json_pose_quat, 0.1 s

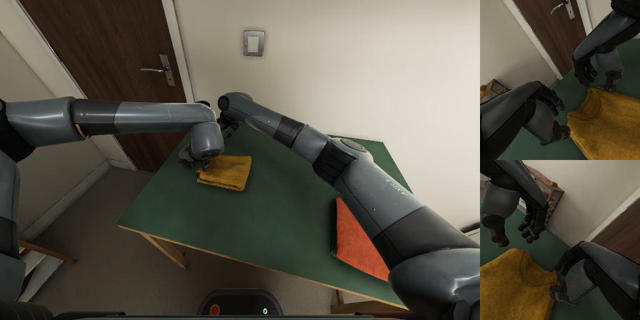R 638 114 78, -7 5 -100, 16 99 4, 31, tips 17 23 124, 26 70 125, 6 70 125, -15 70 121. L 526 147 91, 11 -4 -99, -56 -83 -3, 30, tips 16 -24 123, 26 -70 125, 6 -70 124, -15 -71 121. Base. Head 0 46. Camera 131 0 525, 70 0 -72, 0 -100 0
{"right": {"position": [0.638, 0.114, 0.078], "rotation": [0.035, -0.080, -0.996, -0.023], "gripper": 0.031, "thumb": [0.017, 0.023, 0.124], "index": [0.026, 0.070, 0.125], "middle": [0.006, 0.070, 0.125], "ring": [-0.015, 0.070, 0.121]}, "left": {"position": [0.526, 0.147, 0.091], "rotation": [0.002, 0.954, -0.295, 0.060], "gripper": 0.030, "thumb": [0.016, -0.024, 0.123], "index": [0.026, -0.070, 0.125], "middle": [0.006, -0.070, 0.124], "ring": [-0.015, -0.071, 0.121]}, "base": [0.000, 0.000, 0.000], "head": [0.001, 0.800]}

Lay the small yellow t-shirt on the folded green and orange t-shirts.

{"right": {"position": [0.640, 0.109, 0.090], "rotation": [0.044, -0.071, -0.996, -0.022], "index": [0.025, 0.070, 0.125]}, "left": {"thumb": [0.016, -0.023, 0.123], "index": [0.026, -0.071, 0.125]}, "head": [-0.001, 0.799]}
